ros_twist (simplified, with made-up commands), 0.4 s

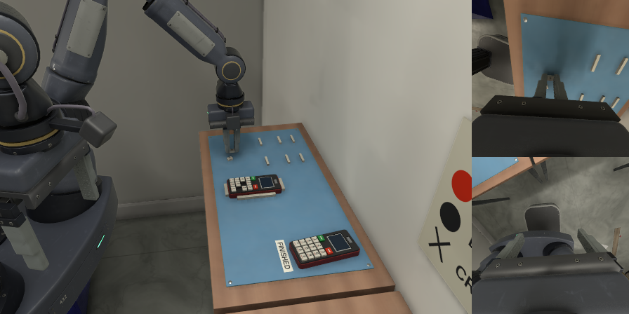R 285 -119 218, 0 0 -100, 0 -100 0, 110. L 402 379 21, 0 0 -100, 95 32 0, 13. Base. Camera 559 -406 533, -15 81 -56, 99 17 -3

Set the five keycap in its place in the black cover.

right_twist: {linear: {x: 0.000, y: 0.000, z: 0.000}, angular: {x: 0.00, y: 0.00, z: 0.00}}
right_gripper: {position: 0.110}
left_twist: {linear: {x: 0.023, y: -0.061, z: 0.058}, angular: {x: 0.00, y: -0.02, z: -0.70}}
left_gripper: {position: 0.008}
cmd_vel: {linear: {x: 0.000, y: 0.000}, angular: {z: 0.000}}
